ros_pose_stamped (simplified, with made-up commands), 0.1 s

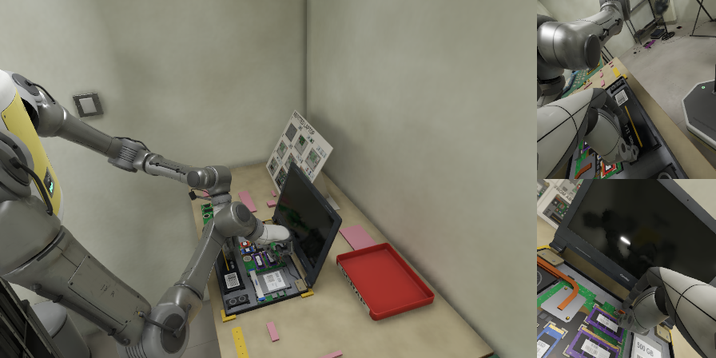R 615 -99 879, 10 -2 -100, 97 -22 10, 4, tips 16 36 134, 17 65 136, 7 47 80, -11 44 71. L 485 19 879, 0 -1 -100, 23 97 -1, 28, tips 14 -20 134, 16 -82 136, 7 -47 80, -11 -44 71. Base. Camera 248 -741 1602, 40 75 -52, 86 -50 -6
right_pose: {position: {x: 0.6151, y: -0.0991, z: 0.8788}, orientation: {x: 0.782, y: 0.622, z: 0.031, w: 0.039}}
right_gripper: {position: 0.0040}
right_thumb: {thumb_x: 0.0162, thumb_y: 0.0361, thumb_z: 0.1342}
right_index: {index_x: 0.0169, index_y: 0.0653, index_z: 0.1356}
right_middle: {middle_x: 0.0066, middle_y: 0.0472, middle_z: 0.0804}
right_ring: {ring_x: -0.0106, ring_y: 0.0437, ring_z: 0.0715}
left_pose: {position: {x: 0.4850, y: 0.0195, z: 0.8788}, orientation: {x: 0.114, y: 0.993, z: -0.004, w: 0.002}}
left_gripper: {position: 0.0284}
left_thumb: {thumb_x: 0.0135, thumb_y: -0.0199, thumb_z: 0.1340}
left_index: {index_x: 0.0158, index_y: -0.0818, index_z: 0.1355}
left_middle: {middle_x: 0.0067, middle_y: -0.0472, middle_z: 0.0801}
left_ring: {ring_x: -0.0112, ring_y: -0.0440, ring_z: 0.0710}
base: {forward: 0.0000, left: 0.0000, turn_left: 0.000}

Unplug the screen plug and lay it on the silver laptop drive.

right_pose: {position: {x: 0.6147, y: -0.0992, z: 0.8772}, orientation: {x: 0.782, y: 0.621, z: 0.031, w: 0.039}}
right_gripper: {position: 0.0079}
right_thumb: {thumb_x: 0.0159, thumb_y: 0.0329, thumb_z: 0.1350}
right_index: {index_x: 0.0163, index_y: 0.0658, index_z: 0.1358}
right_middle: {middle_x: 0.0066, middle_y: 0.0471, middle_z: 0.0801}
right_ring: {ring_x: -0.0106, ring_y: 0.0437, ring_z: 0.0707}
left_pose: {position: {x: 0.4823, y: 0.0211, z: 0.8720}, orientation: {x: 0.114, y: 0.993, z: 0.001, w: 0.001}}
left_gripper: {position: 0.0285}
left_thumb: {thumb_x: 0.0134, thumb_y: -0.0204, thumb_z: 0.1341}
left_index: {index_x: 0.0164, index_y: -0.0817, index_z: 0.1353}
left_middle: {middle_x: 0.0074, middle_y: -0.0473, middle_z: 0.0804}
left_ring: {ring_x: -0.0112, ring_y: -0.0440, ring_z: 0.0711}
base: {forward: 0.0001, left: 0.0000, turn_left: 0.000}
